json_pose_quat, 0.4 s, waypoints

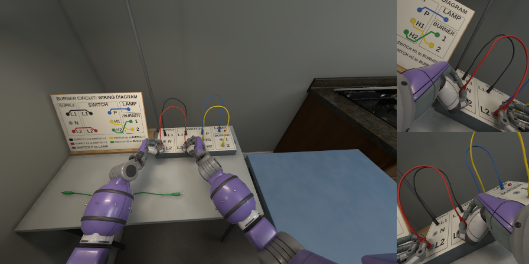R 559 40 65, 47 74 -47, 87 -49 9, 1, tips 19 35 107, 18 57 108, 6 45 63, -10 43 55. L 559 141 65, 47 -74 -48, -86 -50 -7, 1, tips 19 -35 107, 18 -57 108, 6 -45 63, -10 -43 56. Base. Head -3 44. Camera 118 -4 570, 72 -4 -69, -5 -100 0
{"right": {"position": [0.559, 0.040, 0.065], "rotation": [0.223, -0.729, -0.452, -0.463], "gripper": 0.001, "thumb": [0.019, 0.035, 0.107], "index": [0.018, 0.057, 0.108], "middle": [0.006, 0.045, 0.063], "ring": [-0.010, 0.043, 0.055]}, "left": {"position": [0.559, 0.141, 0.065], "rotation": [0.229, 0.735, -0.444, 0.458], "gripper": 0.001, "thumb": [0.019, -0.035, 0.107], "index": [0.018, -0.057, 0.108], "middle": [0.006, -0.045, 0.063], "ring": [-0.010, -0.043, 0.056]}, "base": [0.000, 0.000, 0.000], "head": [-0.052, 0.767]}

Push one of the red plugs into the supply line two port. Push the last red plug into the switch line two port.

{"right": {"position": [0.558, 0.039, 0.061], "rotation": [0.185, -0.767, -0.468, -0.399], "gripper": 0.000, "thumb": [0.019, 0.053, 0.096], "index": [0.023, 0.040, 0.096]}, "left": {"position": [0.558, 0.142, 0.060], "rotation": [0.194, 0.772, -0.459, 0.395], "gripper": 0.000, "thumb": [0.019, -0.053, 0.096], "index": [0.022, -0.039, 0.096]}, "head": [-0.051, 0.766]}
